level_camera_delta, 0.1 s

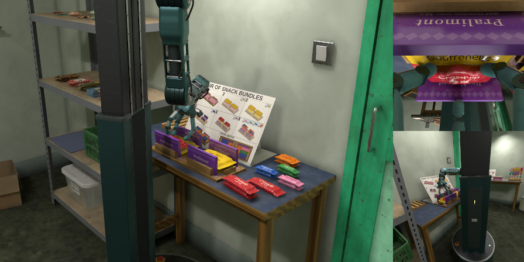R -83 641 1713, -36 88 -32, 24 -24 -94, 72, tips 0 -45 153, 38 22 152, -38 22 153. Base. Camera 730, 0 34 94, 100 -1 0

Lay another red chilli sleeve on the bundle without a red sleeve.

R504474499507498494517t500489500i509506500m490506500 B500500500
